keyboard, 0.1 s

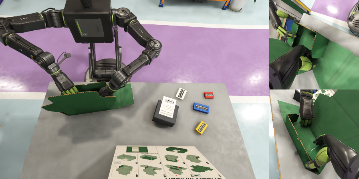R -349 784 401, 3 100 -5, 68 -6 -73, 77, tips 17 0 124, 21 92 125, 4 92 125, -12 94 120, -27 90 109. L -148 837 360, 9 94 -33, 98 -13 -11, 0, tips 15 -42 124, 19 -56 125, 4 -52 125, -12 -50 122, -27 -52 109. Base. Camera 1657, 1 89 46, 100 -2 0

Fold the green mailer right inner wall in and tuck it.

R> a1 r1 l1 thumb 0 -2 0 index 0 2 0 middle 0 2 0 ring 0 3 0 little -1 3 -2
